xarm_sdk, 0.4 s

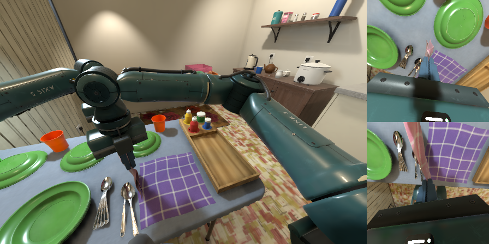R 362 52 195, -1 0 -100, 33 -94 0, 2. L 528 117 193, 0 1 -100, 33 -94 -1, 2. Base. Camera 115 -25 471, 80 -24 -55, -29 -96 0
right.set_servo_cartesian([362.0, 52.2, 195.0, -180.0, 0.7, 19.2])
right.set_gripper_position(15)
left.set_servo_cartesian([527.5, 116.9, 192.6, -179.5, -0.4, 19.4])
left.set_gripper_position(14)
base.move(0.0, 0.0, 0.0)

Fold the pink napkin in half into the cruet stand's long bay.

right.set_servo_cartesian([361.8, 51.9, 195.1, -179.9, 0.7, 19.2])
right.set_gripper_position(0)
left.set_servo_cartesian([527.4, 116.6, 192.8, -179.5, -0.5, 19.3])
left.set_gripper_position(0)
base.move(6.6, -62.4, -8.0)
